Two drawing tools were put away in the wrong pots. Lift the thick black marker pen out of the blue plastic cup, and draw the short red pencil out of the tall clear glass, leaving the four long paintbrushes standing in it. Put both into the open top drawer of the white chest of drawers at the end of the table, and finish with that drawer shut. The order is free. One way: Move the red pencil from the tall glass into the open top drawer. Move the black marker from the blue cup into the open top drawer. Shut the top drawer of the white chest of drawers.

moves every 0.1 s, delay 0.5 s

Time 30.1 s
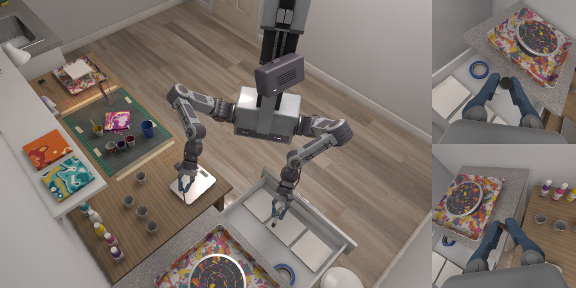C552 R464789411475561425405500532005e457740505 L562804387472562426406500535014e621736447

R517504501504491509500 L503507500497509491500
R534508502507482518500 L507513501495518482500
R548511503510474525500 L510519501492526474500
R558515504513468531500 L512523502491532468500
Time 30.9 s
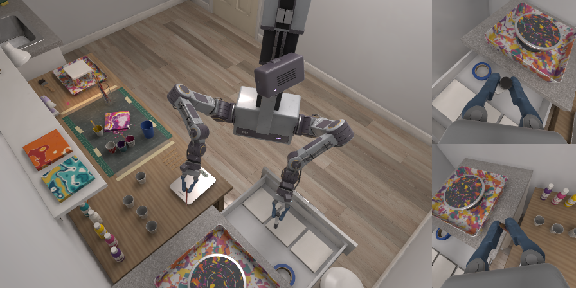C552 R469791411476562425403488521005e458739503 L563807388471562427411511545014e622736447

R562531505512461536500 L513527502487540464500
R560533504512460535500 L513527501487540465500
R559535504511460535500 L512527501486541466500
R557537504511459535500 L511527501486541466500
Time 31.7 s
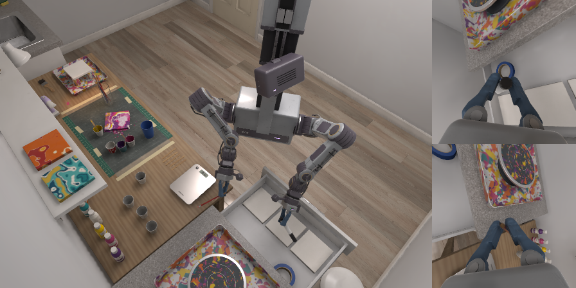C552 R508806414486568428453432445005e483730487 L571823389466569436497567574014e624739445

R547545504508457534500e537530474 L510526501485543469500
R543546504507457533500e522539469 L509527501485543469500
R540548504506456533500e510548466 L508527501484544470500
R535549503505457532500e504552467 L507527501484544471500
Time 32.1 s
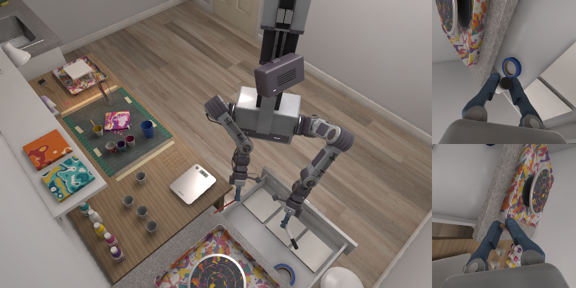C552 R525818415491571431508431428005e499732478 L574831389464572441551568552014e622741443

R531550502505457531500e502557470 L506528501484543472500
R525551498505461529500e501557474 L503532498486540474500
R518553494505466526500e501557479 L499538495488535477500
R510554489504472521500e498557483 L495545491491528481500
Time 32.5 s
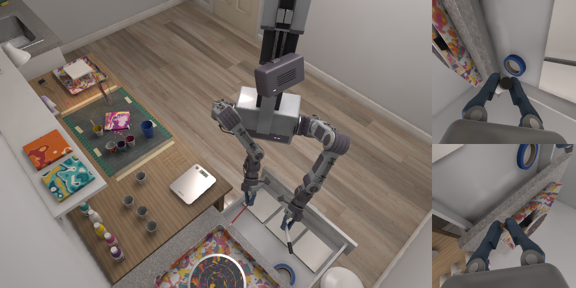C552 R539832416495574433562450439005e513740470 L577840389462575446586550510014e619744440

R505555486503478516500e496557487 L492550489493522485500
R500554484503484511500e493554491 L491552488495516489500
R498552484503490508500e493554494 L490551489497511492500
R497549486e492552498 L491548490
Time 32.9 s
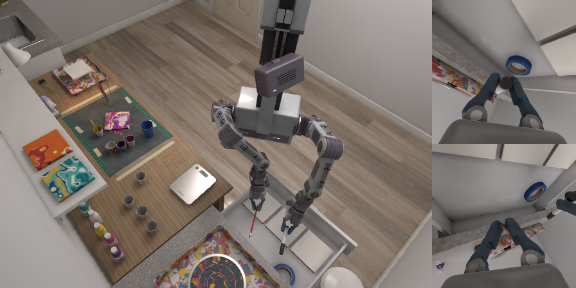C552 R549847416499577437594479473005e514757460 L579849389462578451590521463014e613749437

R497546488502497502500e491550501 L492545491
R497540491e496541503 L494538493500500499500
R497533492e499531504 L495532494
R497524494e501523504 L497523496
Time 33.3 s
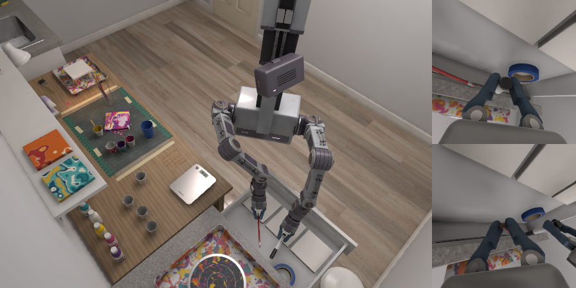C552 R552864412500580440600497496005e514774455 L576864386463581454581503441014e606761432

R498516496e500516503 L499516498
R498509498e499511502 L500509499
hold
hold
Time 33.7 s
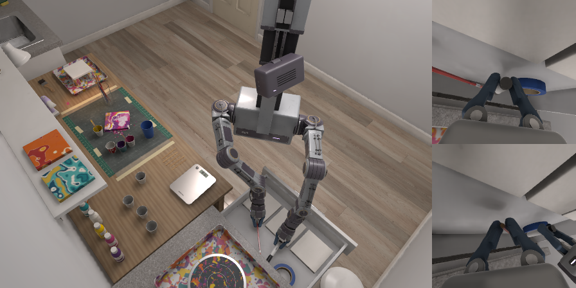C552 R551878408500581441600500500005e512790455 L574878383464582455578500438014e603775429

hold
L500500500
hold
hold
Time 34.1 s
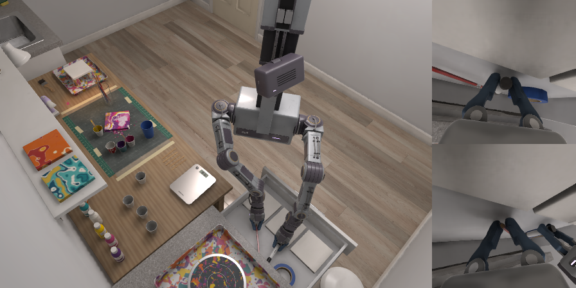C552 R551883407500581441600500500005e513796456 L573883382464582455579500438014e602782429

R500502500 L500502500
R500505500 L500505500
R500507500 L500507500
R500508500 L500507500
R500508500 L500507500
R500499500 L500500500
hold
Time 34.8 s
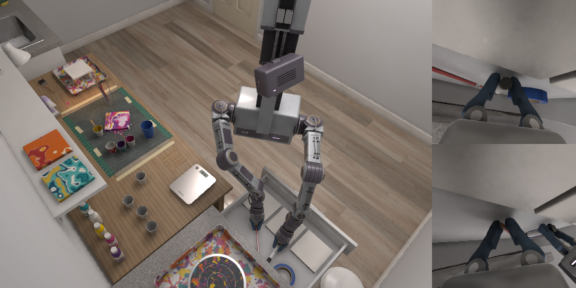C552 R551883407500581441600500500005e512796456 L573884382464582455579500438014e602782429

hold
hold
hold
hold
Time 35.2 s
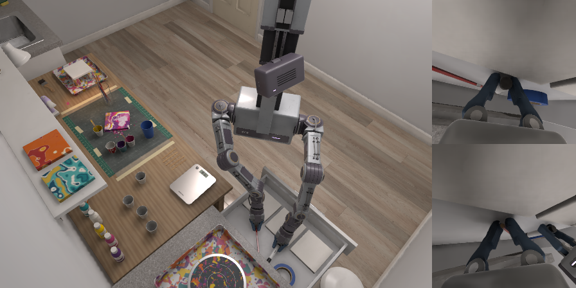C552 R551885407500581441600500500005e513798457 L573885382464582455579500438014e602784429

R499500500500500500516 L500500500500500500518
hold
hold
hold
hold
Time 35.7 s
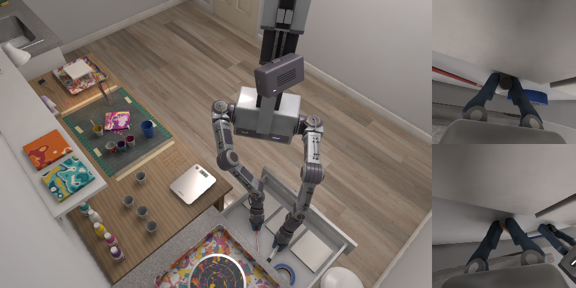C552 R551885407500581441600500500005e513797457 L573885382464582455579500438014e602784429

R500500500
L500500499
R500496501 L501496500
R500490503 L502490502
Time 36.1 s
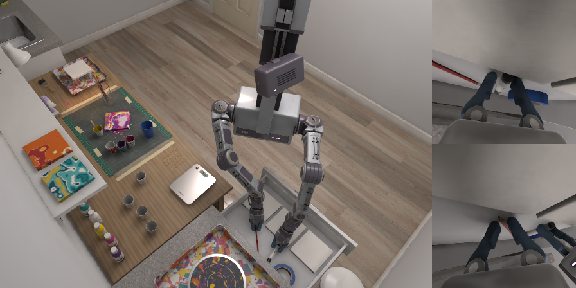C552 R551885407500581441600500500016e513797457 L573885383464582455579500438029e602783429

R500478505499500500500 L504479506
R500465507498499500500 L508467509499500501500
R499451507497498500500 L513454513498500502500
R497441505495496501500 L518445516497500502500
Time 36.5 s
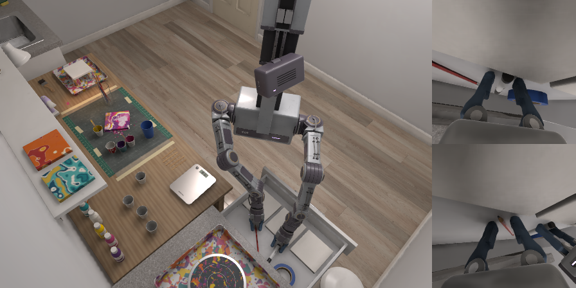C552 R551885407500581441600500500022e513797457 L573885382464582455579500438032e602783429

R494435503493494501500 L522442520496500503500
R489434501491493500500e471454501 L527444524496501503500
R481438500490491500500e463455505 L534456532497502503500
R476443500489490499500e457459509 L541470539498504503500
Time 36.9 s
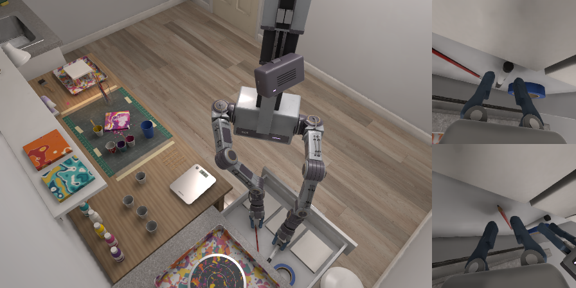C552 R551878409501580441600500500022e511793456 L575878384464581454579500438032e603778429

R476453500489491499500e459467511 L548484545498507503500
R480464500491492499500e465473512 L552492550499510503500
R487477500494495499500 L554497552498513503500
L555498553498515503500
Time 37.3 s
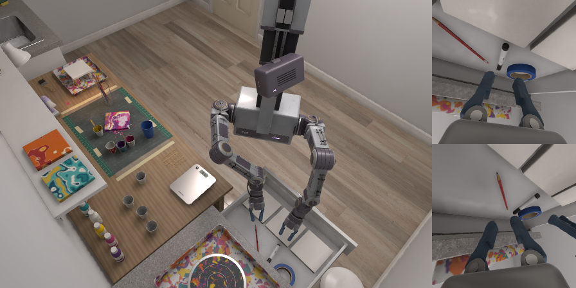C552 R549858410504576435600500507022e504779454 L582861390462578451578499438032e608761432

R496495500 L555499553498516503500
L556500554498517503500
L554502553498516503500
L552506551498515503500
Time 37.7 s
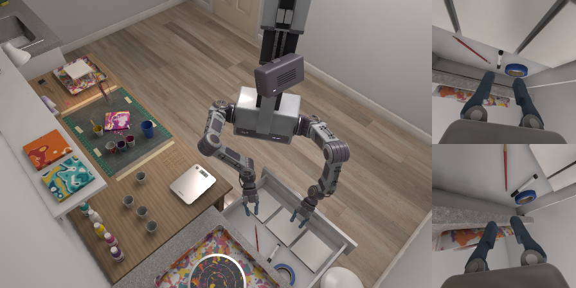C552 R541844410511568428599500516022e492768457 L597855404457577453574500432032e621753435

L545517544498512503500
L536529535499509502500
L523539523499506501500
L512543512
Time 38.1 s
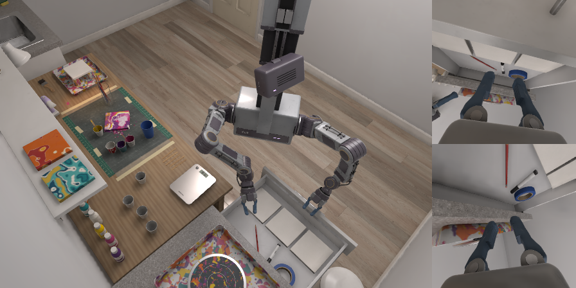C552 R540842410513567427598500518022e489765459 L614854420447575459562500421032e639755439

L503538503
L498529498
L497517497
hold
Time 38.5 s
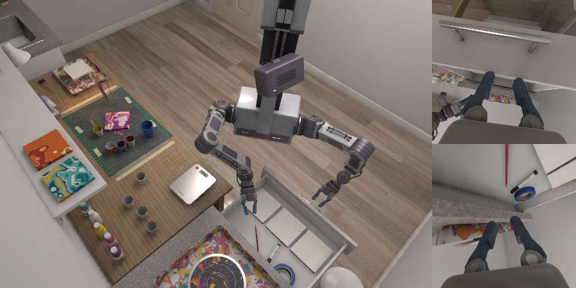C552 R540842410513567427598500518022e489765459 L628860433440572465551500414032e652762444

L499503499
hold
hold
hold
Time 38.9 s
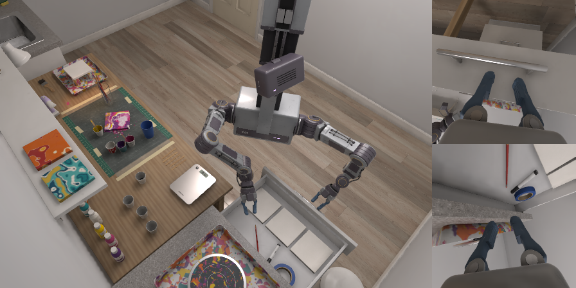C552 R540842410513567427598500517022e489765459 L629871434439572466549500413032e658774446

L497500498
L494501495
L488501490
L483501485
L477500479500499501500
L472500474499498501500
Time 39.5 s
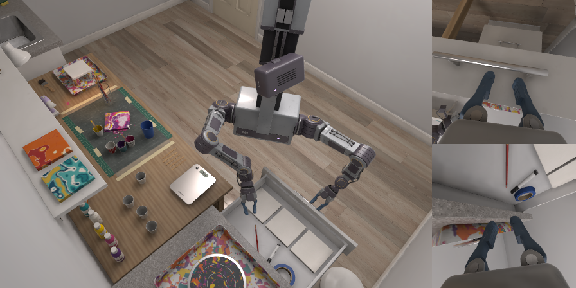C552 R540842410513567427598500517022e489765459 L628872434440572466549500413032e659776446

L464500467498495502500
L456499460497493503500
L450498454497491504500
L446498450497490504500
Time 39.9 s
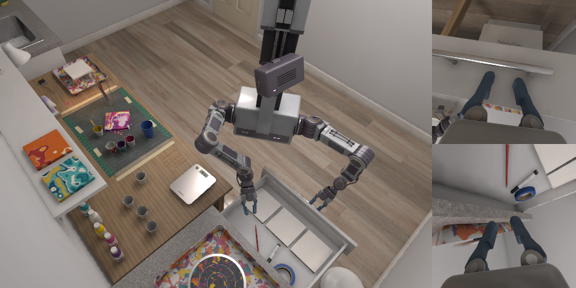C552 R540842410513567427598500517022e489765459 L626873432440572466549500413032e657776445

L443498447496489504500
L442498445496488504500
L442498445496488504500
L442497446496488504500
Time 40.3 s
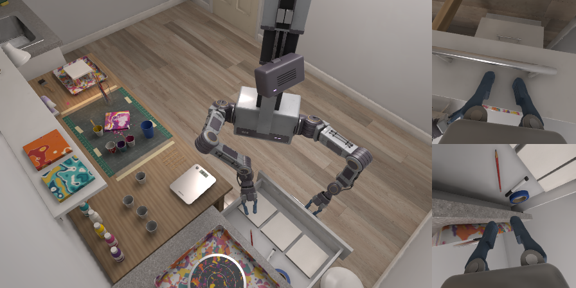C552 R540842410513567427598500517022e489765459 L616873423440571463553500415032e653776442

L442497446496488504500
L441497446496488504500e459514487
L441497446496488504500e459516490
L442498447496488504500
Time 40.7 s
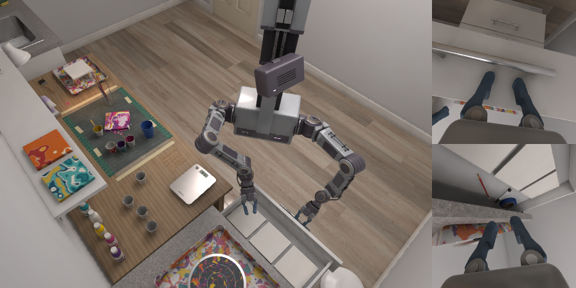C552 R540842410513567427598500517022e489765459 L600873408442567454562500422032e644778436

L446498450496488504500
L450498454496489503500
L457498460497490502500
L464498466497492502500
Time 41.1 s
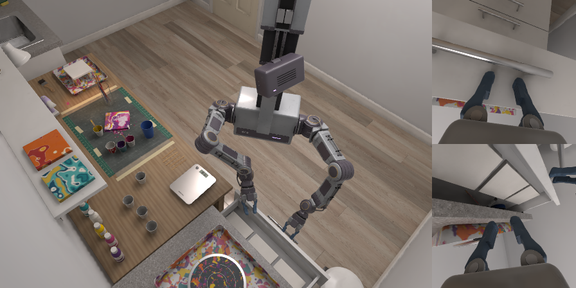C552 R540842410513567427598500517022e489765459 L582873391446563444572500430032e631782430

L470498472498493502500
L475499477498495501500
L480499481499495501500
L483499484499496501500
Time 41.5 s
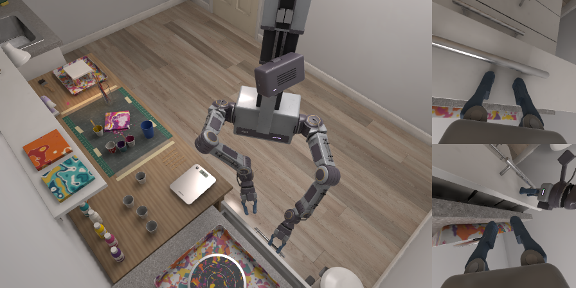C552 R540842410513567427598500517022e489765458 L564873375451558435580500440032e618788429

L487500487499497501500
L490500490
hold
hold
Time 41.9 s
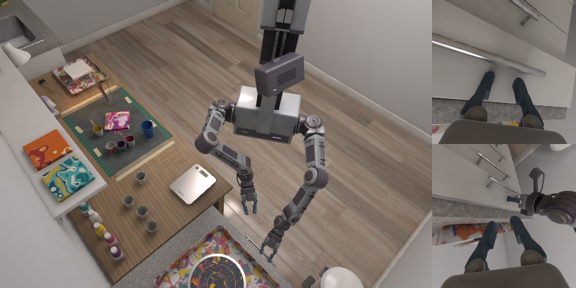C552 R540842410513567427598500517022e489765458 L554872365455556430584500446032e608794429

hold
hold
hold
R500500500500500500540 L503499503500500500540
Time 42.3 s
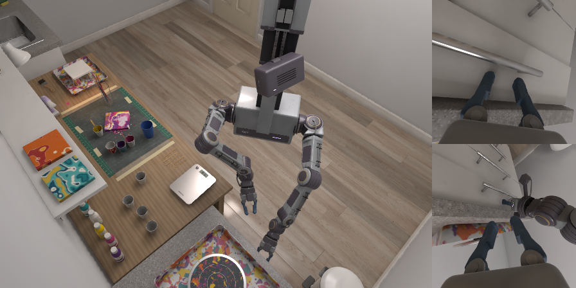C552 R540842410513567427598500517022e489765458 L549872361457555428586500449032e603798431

R500500500500500500540 L508498507
R500500500500500500540 L516497514
R501500500500500500540 L523495520501500499500
R501500500500500500540 L529492526502500499500
R501500500500500500534 L534489530503500498500e536468494
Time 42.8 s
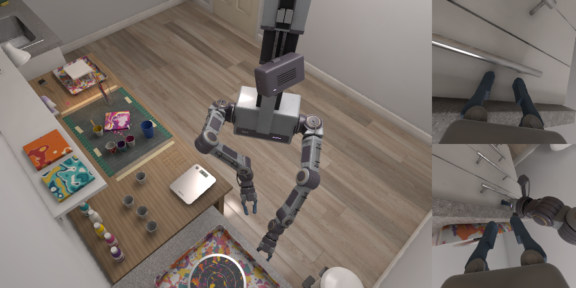C552 R540842410513567427598500517022e489765458 L549872360457554428586500449032e602798431

L536486533504500497500e539468496
L537485534505500497500e539467499
L531487529505500497500
L523490522
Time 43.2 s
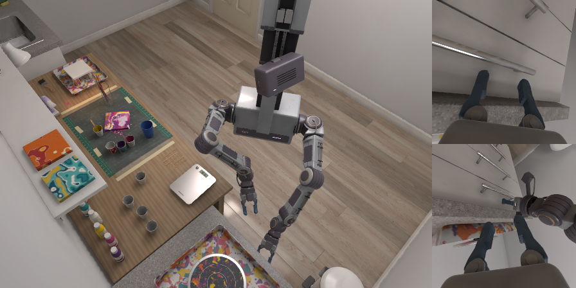C552 R540842410513567427598500518038e489765458 L552871364458555428586500450055e606794430

L514494513
hold
L503499502501500500500
hold
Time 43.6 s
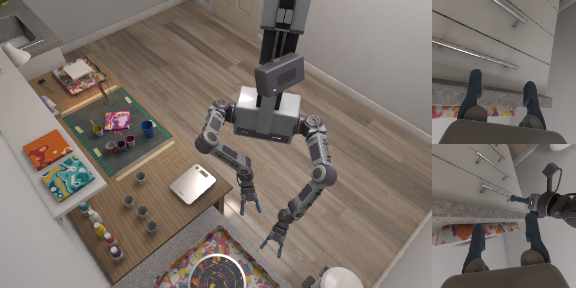C552 R540842410513567427598500518072e489765458 L563867373459558430586499450072e617785428

hold
hold
hold
hold
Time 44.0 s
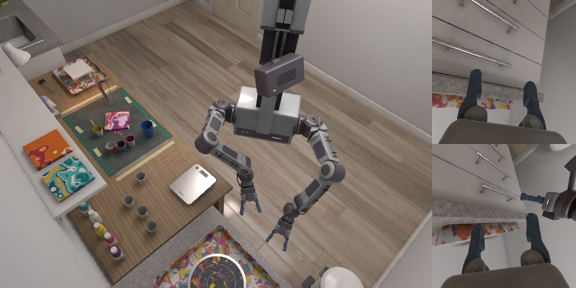C552 R540842410513567427598500518072e489765459 L569865379460561431586500450072e623779429

hold
hold
hold
hold
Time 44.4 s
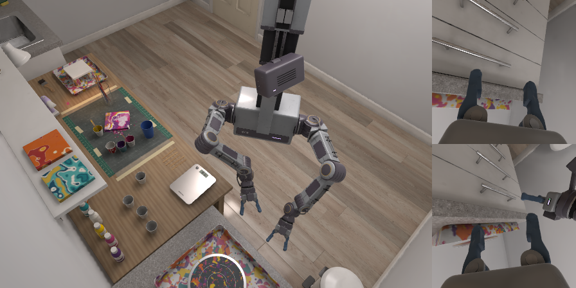C552 R540842410513567427598500518072e489765459 L569865379460561432586500450072e623779429

hold
hold
hold
hold
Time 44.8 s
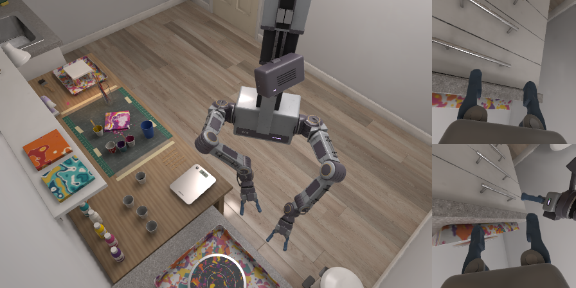C552 R540842410513567427598500518072e489765459 L569865379460561432586500450072e623779429

done
